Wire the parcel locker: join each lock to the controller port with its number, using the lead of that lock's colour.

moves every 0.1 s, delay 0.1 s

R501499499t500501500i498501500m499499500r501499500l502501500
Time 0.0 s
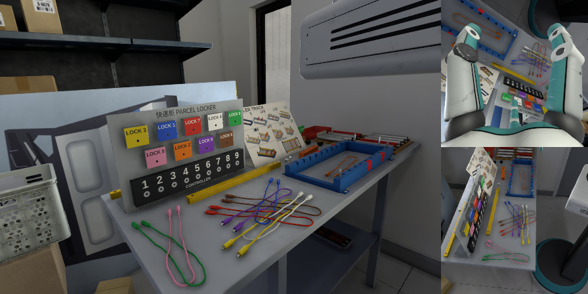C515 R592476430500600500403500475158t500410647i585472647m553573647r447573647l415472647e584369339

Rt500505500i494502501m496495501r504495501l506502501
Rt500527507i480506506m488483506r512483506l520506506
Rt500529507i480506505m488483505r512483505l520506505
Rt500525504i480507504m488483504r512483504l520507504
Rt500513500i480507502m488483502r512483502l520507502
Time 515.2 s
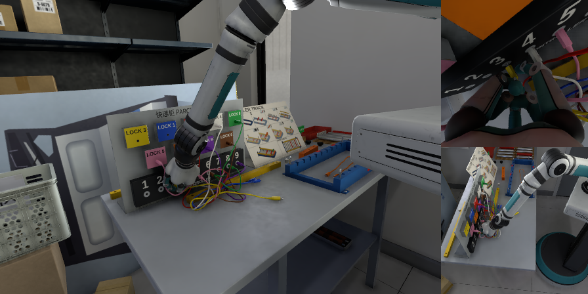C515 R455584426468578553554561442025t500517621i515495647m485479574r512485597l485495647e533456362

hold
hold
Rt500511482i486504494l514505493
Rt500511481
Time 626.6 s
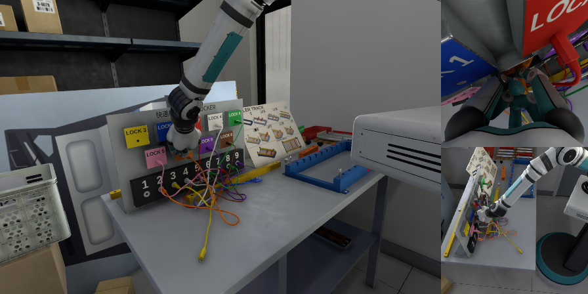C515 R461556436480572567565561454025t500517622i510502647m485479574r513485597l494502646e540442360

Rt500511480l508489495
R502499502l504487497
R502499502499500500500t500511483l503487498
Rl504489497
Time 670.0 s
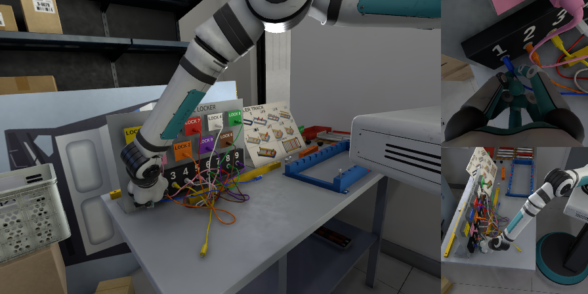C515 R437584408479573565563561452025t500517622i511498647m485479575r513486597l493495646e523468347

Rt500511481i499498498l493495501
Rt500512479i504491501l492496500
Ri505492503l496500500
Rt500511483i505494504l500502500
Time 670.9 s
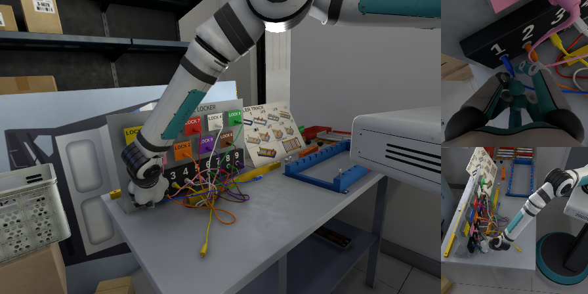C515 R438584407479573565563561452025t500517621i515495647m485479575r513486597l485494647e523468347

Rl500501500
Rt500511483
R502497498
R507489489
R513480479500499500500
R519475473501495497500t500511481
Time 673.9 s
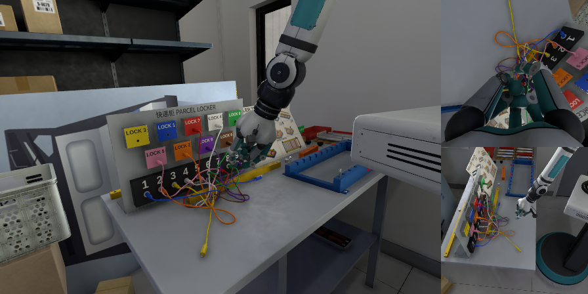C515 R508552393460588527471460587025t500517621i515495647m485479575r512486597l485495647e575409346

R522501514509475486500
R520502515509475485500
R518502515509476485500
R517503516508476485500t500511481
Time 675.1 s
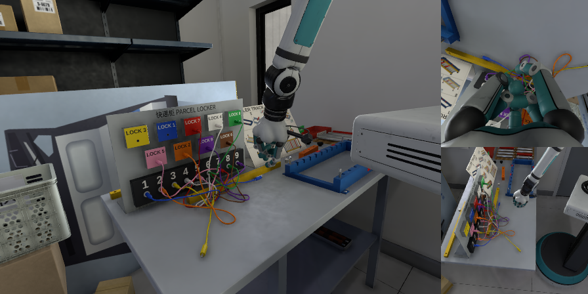C515 R528560414490593534401494489025t500517623i515495647m485479575r513486597l485495647e573414356

R512509519507477484500
R512510520506477484500t500511483
R511511522506477483500
R508513523506477483500
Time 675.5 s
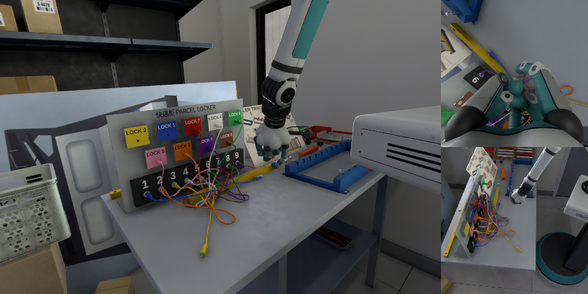C515 R533565424500591542413520455025t500517621i515495647m485479575r512486597l485495647e569418362

R505515524507477484500
R499517524507477484500t500511481
R493518524506477485500t500511480
R488519525506478487500
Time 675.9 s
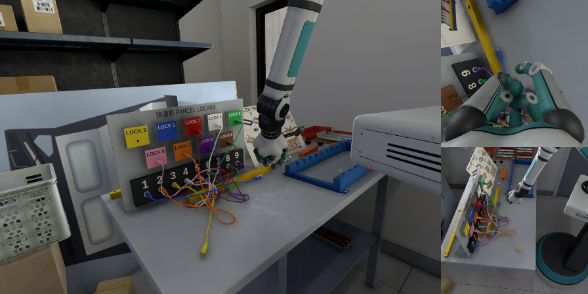C515 R533572435505585552442545432025t500517621i515495647m485479575r512486597l485495647e563426369

R487519524506480489500t500511483
R489516521504488493500
R491512517502496497500
R495506509501499500500
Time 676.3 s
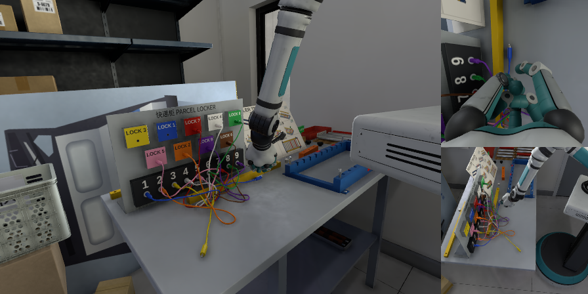C515 R527581447504581559467557424025t500517622i515495647m485479575r512486597l485495647e556439377

R499501502t500511481
Rt500511480
hold
Rt500511483
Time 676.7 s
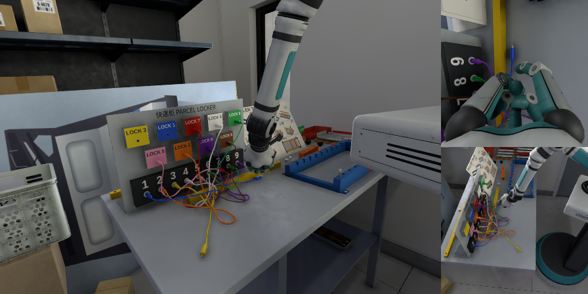C515 R526582447503581559467557425025t500517622i515495647m485479575r512486597l485495647e556439378

hold
hold
R501500499
Rt500511481
Rt500511480
hold
Rt500511483
Ri498501500l502501500
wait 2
Rt500511481
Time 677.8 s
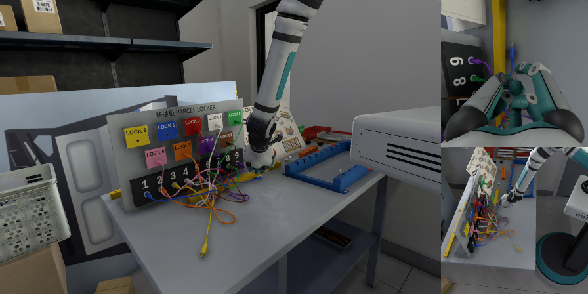C515 R526582447503581559467557425025t500517622i514495647m485479575r512486597l486496647e555440378

Rt500511480
hold
Rt500511483
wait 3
R500506508t500511481
R498514516t500511480
R497521518
R498522515t500511483
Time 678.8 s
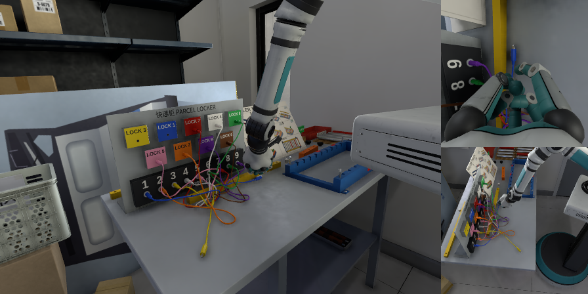C515 R525585451503581559467557424025t500517621i513495647m485479575r512486597l487496647e555443380

R499519509
R500513503
R500506500
Rt500511481
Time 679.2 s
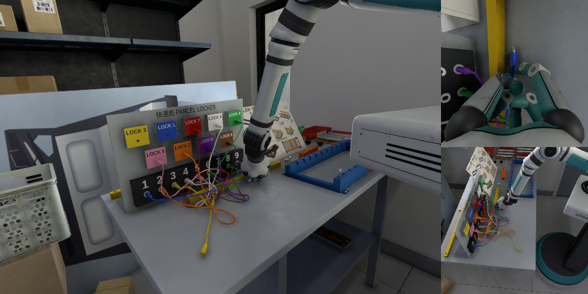C515 R524594456503581559467557424025t500517622i513495647m485479575r512486597l487496647e553452385

Rt500511480i502502500
Ri503503501
Rt500511483i502502501l511503496
Ri488506494l515505492
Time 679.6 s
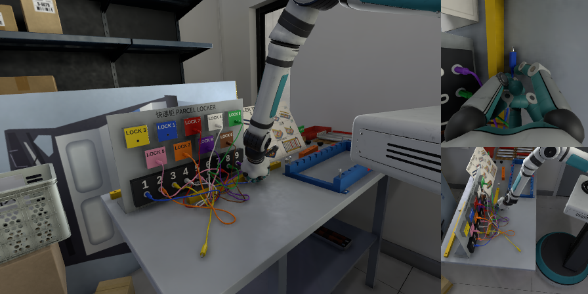C515 R524594456503580559467557425025t500517621i513495646m485479575r512486597l487496647e552452385

Ri486507492l514504492
hold
Rt500511481l511502492
Rt500511480l509501493
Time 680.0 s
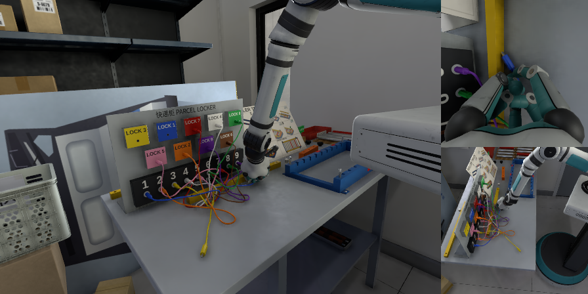C515 R524594456503581559467557425025t500517622i508498644m485479575r512486597l496500643e552452385

Rl507501495
Rt500511483l506500496
hold
hold
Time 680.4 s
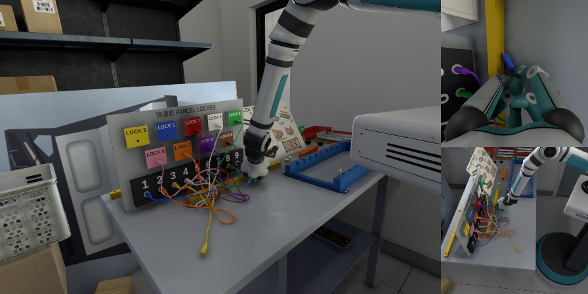C515 R524594455503581559467557425025t500517621i508499644m485479575r512486597l496501641e553452385

hold
R502500499t500511481
R506500497t500511480
R511500494500501500500
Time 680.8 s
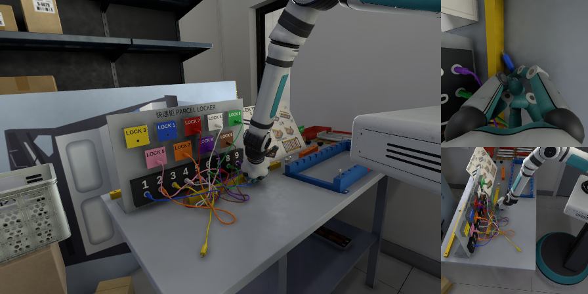C515 R524594455503581559467557425025t500517621i507499644m485479575r512486597l496501642e553452385

R515499491499506500500t500511483
R517499490498511501500l507500496
R518500490497516501500
R519499490496520501500
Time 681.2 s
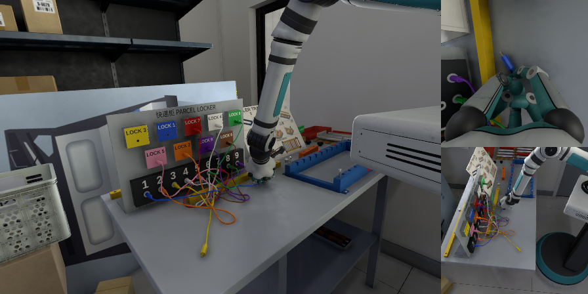C515 R531594452509582557458555428025t500517622i507499643m485479575r512486597l495501642e553451384

R518499490496521501500t500511481
R518499490496521501500t500511480i492502495
R518499489495522501500
R516500488495522501500t500511483
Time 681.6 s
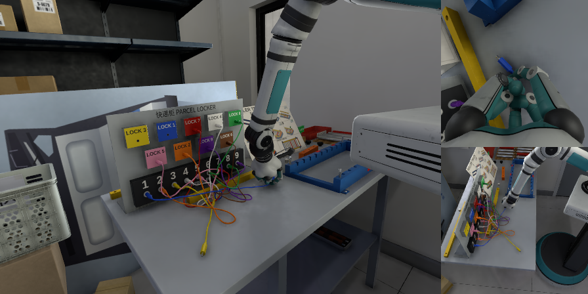C515 R540594447526586544433549444025t500517621i507499643m485479575r512486597l495501642e554449384

R514500487496521501500
R513499485496521501500
R512499483496522501500
R510500482496522502500t500511481
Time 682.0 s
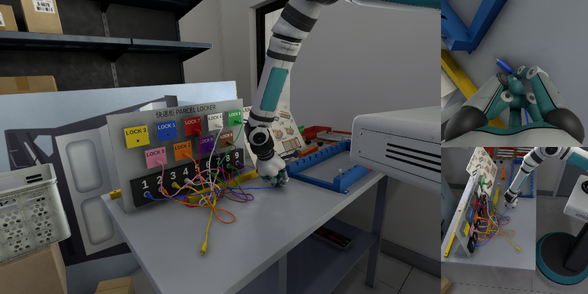C515 R545594441536588531419546463025t500517622i507500643m485479575r512486597l495502642e555449385

R507500481496521502500t500511480
R506499481495521501500
R505499481495521501500t500511483
R504500481496521501500
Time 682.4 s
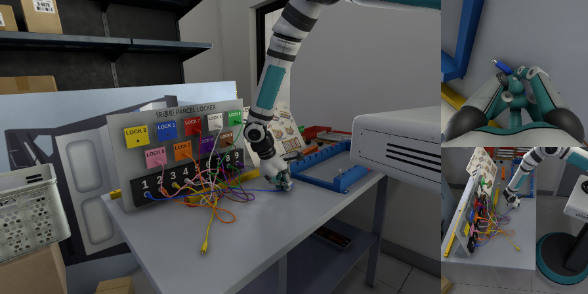C515 R548594432541591510410542492025t500517621i507500643m485479575r512486597l496502642e556449386

R503500481496521501500
R503499481496519501500
R502499484497512501500t500511481
R502500488t500511480
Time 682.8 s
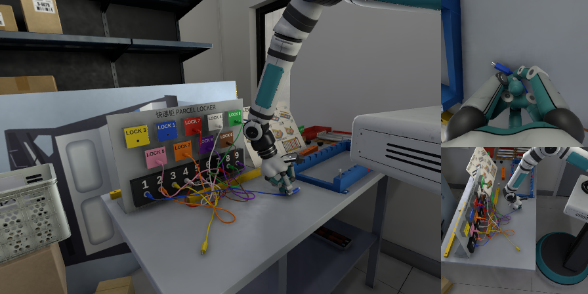C515 R549594424541591495410541513025t500517623i507500643m485479575r512486597l496502642e556450386

R502500493
Rt500511483
hold
hold
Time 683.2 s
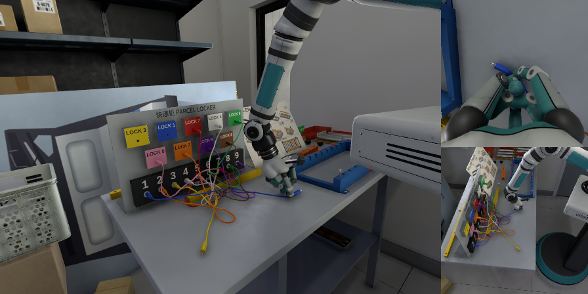C515 R549594422540591494410541514025t500517621i507500643m485479575r512486597l496502641e556449386

hold
Rt500506492i503498501l493494505
Rt500511480i507496503l489493505
Ri507496503
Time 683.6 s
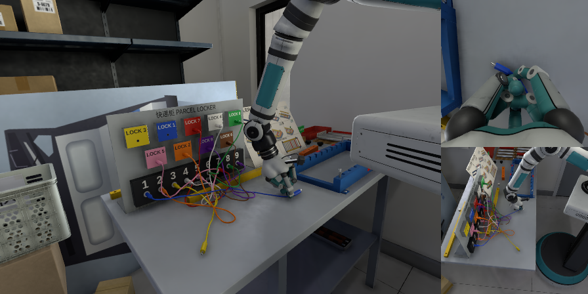C515 R549594422540591494410541514025t500516623i509499644m485479575r512486597l495501642e556449386

Rt500511483i506497502l488492505
Ri506497502l486491506
Rt500511483i507496502l485490507
Ri507496502l483490507
